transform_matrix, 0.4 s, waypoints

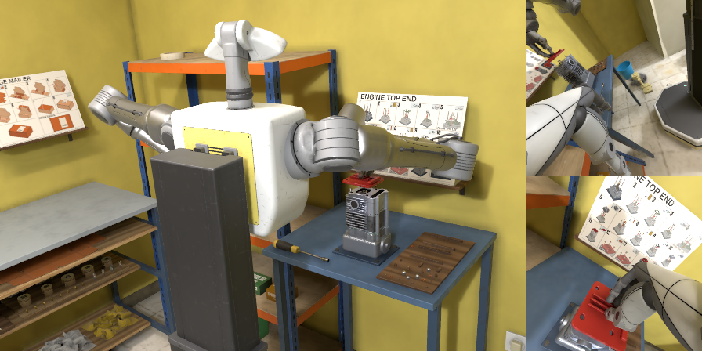R 588 -36 283, -3 5 -100, 99 -10 -3, 10, tips 17 37 133, 25 62 134, 6 65 134, -11 46 60. L 311 359 117, 0 0 -100, -30 95 0, 74, tips 9 10 133, 16 -112 134, 6 -47 81, -11 -43 72. Base. Camera -827 -788 817, 73 61 -31, 62 -78 -8
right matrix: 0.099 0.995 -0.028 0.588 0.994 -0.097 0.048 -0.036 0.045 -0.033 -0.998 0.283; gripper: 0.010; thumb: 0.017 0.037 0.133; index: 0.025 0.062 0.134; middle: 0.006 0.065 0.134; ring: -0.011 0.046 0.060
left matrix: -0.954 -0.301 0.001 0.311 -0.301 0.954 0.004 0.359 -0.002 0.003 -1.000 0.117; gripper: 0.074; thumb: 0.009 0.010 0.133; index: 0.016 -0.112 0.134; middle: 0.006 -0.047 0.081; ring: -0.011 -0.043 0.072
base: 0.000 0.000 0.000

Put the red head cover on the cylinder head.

right matrix: 0.098 0.995 -0.034 0.589 0.994 -0.097 0.040 -0.048 0.036 -0.038 -0.999 0.277; gripper: 0.000; thumb: 0.019 0.063 0.121; index: 0.023 0.050 0.129; middle: 0.006 0.052 0.128
left index: 0.017 -0.113 0.134
